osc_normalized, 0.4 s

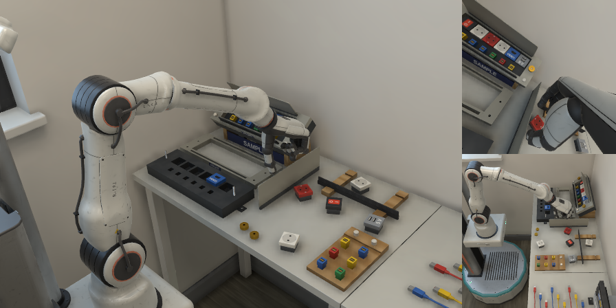R 650 0 126, 3 2 -100, 100 -7 3, 41, tips 21 23 177, 22 109 178, 9 62 105, -14 57 94, -30 56 85. Base. Camera -303 -835 929, 57 64 -52, 71 -70 -8

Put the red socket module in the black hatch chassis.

[0.150, -0.278, -0.197, 0.005, 0.042, -0.524, 0.40, 0.000, 0.000, 0.000, 0.000, 0.000, 0.000, 0.000, 0.000, 0.000, 0.000, 0.000, 0.000, 0.000, 0.000, 0.000, 0.000, 0.000, 0.000]
